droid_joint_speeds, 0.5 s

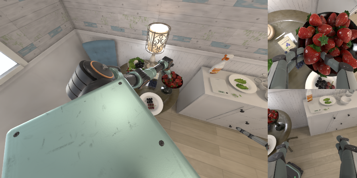R joints 21 17 100 36 -81 68, 634 -249 405, 59 32 -74, 48 -87 0, 126, tips 0 -75 146, 12 74 147, -12 74 147. L joints 41 15 42 15 -64 77, 685 382 220, 35 0 -94, -2 -100 0, 43, tips 0 30 145, 12 -30 146, -12 -30 147. Torso joints 930. Camera 93 59 917, 28 45 -85, 84 -54 0

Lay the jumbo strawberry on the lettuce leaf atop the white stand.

[0.00, 0.00, 0.00, 0.00, 0.00, 0.00, 0.00, 0.000, 0.000, 0.000, 0.000, 0.000, 0.000, 0.000, 0.000, 0.000, -0.07, 0.00, 0.18, -0.01, -0.11, 0.05, 0.78, 0.000, 0.000, 0.000, 0.000, 0.000, 0.000, 0.000, 0.000, 0.000, 0.000]
